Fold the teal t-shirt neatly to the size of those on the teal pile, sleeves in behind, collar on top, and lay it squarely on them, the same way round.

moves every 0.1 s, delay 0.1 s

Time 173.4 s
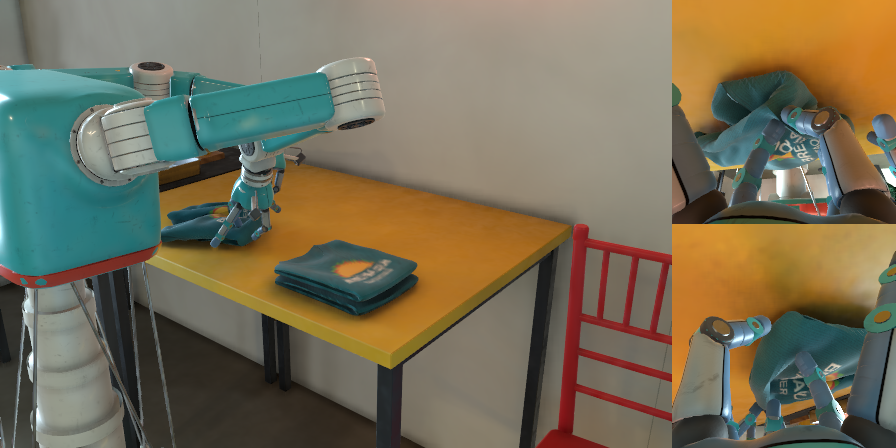C521 R453623569478593529424465555033t500477624i591500613m500523623r409500613e505543501 L456618602477595479597520484001t500506623i594500609m500492621r444500625e397557624

R499504500e502510499
R499504500e501511500 Lr502500500
R499505500r496500497e502510499
R500504501e501509501
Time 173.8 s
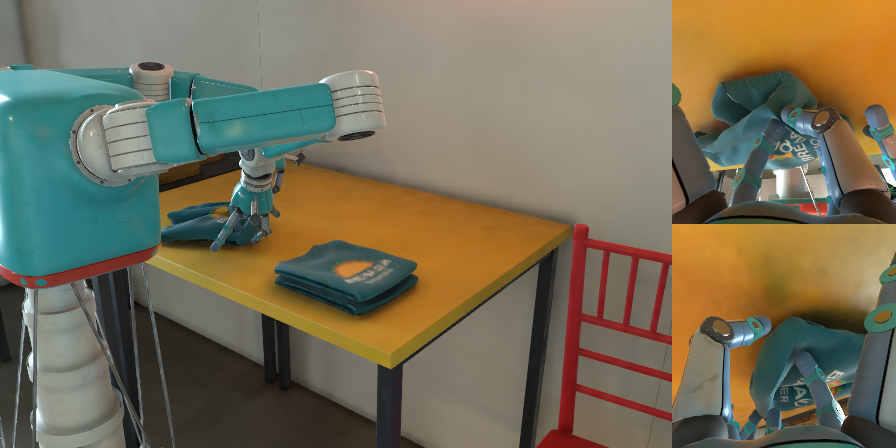C521 R453625570478593529424465555033t500477624i592500612m500523623r410500614e505546501 L456618602477595479597520484001t500506623i594500609m500492621r445500625e397557624

R500504501 Lr501500500
R499503500r497500497
Rr497500497
Rr497500497 Lr501500500
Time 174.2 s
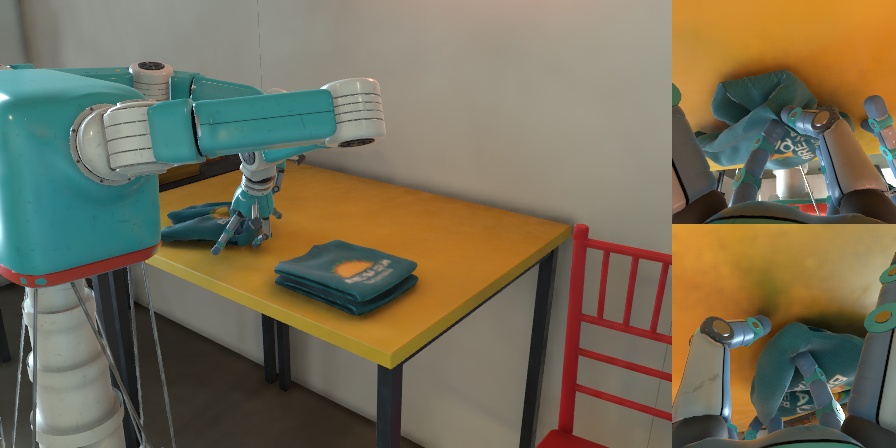C521 R453627570478593529424465555033t500477624i592500612m500523623r407500612e505549501 L456618602477595479597520484001t500506623i594500609m500492621r446500625e397557624

hold
Rt500506500m500495500
R499499500e500505500
R498499501t500506500m500495500e501508499 Lr501500499
R497499501t500503499m500496499r497500497e501511499
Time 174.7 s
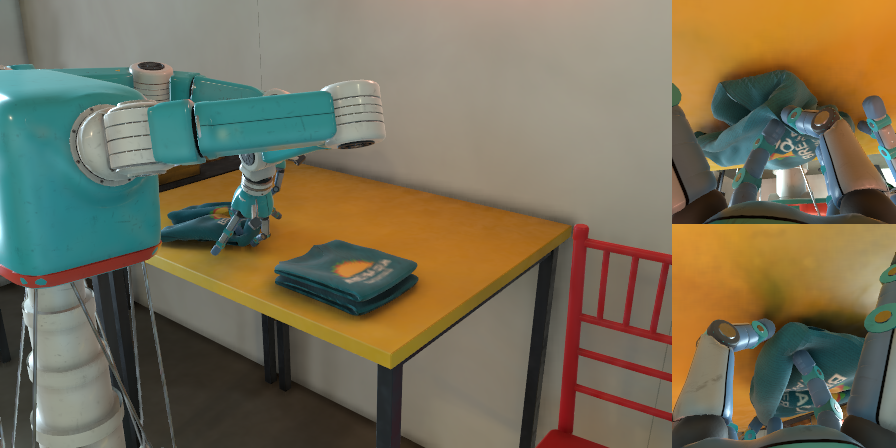C521 R453627570478593529424465555024t500482624i592500612m500519623r407500611e506550501 L456618602477595479597520484001t500506623i594500609m500492621r447500625e397557624

R497500501t500506497i503500498m500491496r499500499e500510501 Lr501500499
R497500501t500500499i503500497m500498500r497500497e500509501 Lr502500500
R498499501t500499501i503500497e500508500 Lr503500500
R497500500i503500497m500503502r497500497e500509500
